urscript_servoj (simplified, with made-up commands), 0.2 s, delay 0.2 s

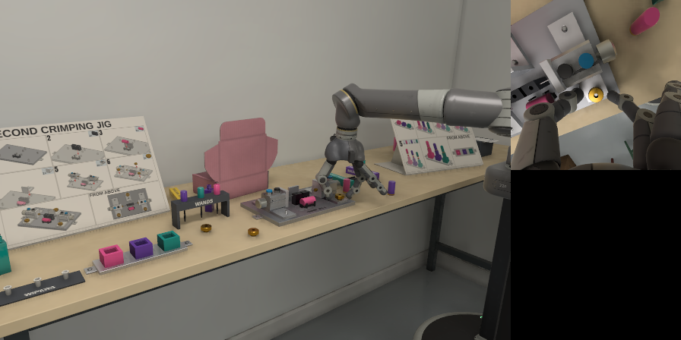R joints -17 75 -90 98 41 99 97, 519 -337 894, -6 -11 -99, -89 46 0, 41, tips 0 -34 177, 30 119 162, 0 31 179, -30 124 157. Torso joints 690. Base. Camera 1395 465 1283, -55 -79 -27, -82 57 0
servoj([-0.3052, 1.3162, -1.5689, 1.7076, 0.7136, 1.7258, 1.6965])
rq_move(186)
set_thumb([0.000, -0.034, 0.177])
set_index([0.030, 0.119, 0.162])
set_middle([0.000, 0.031, 0.179])
set_ring([-0.030, 0.124, 0.157])
set_torso([0.690])
set_base([0.000, 0.000, 0.0000])

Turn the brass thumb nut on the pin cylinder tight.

servoj([-0.3065, 1.3154, -1.5697, 1.7078, 0.7129, 1.7264, 1.6972])
rq_move(197)
set_thumb([0.000, -0.031, 0.176])
set_index([0.030, 0.124, 0.157])
set_middle([0.000, 0.027, 0.178])
set_ring([-0.030, 0.125, 0.157])
set_base([0.000, 0.000, 0.0007])
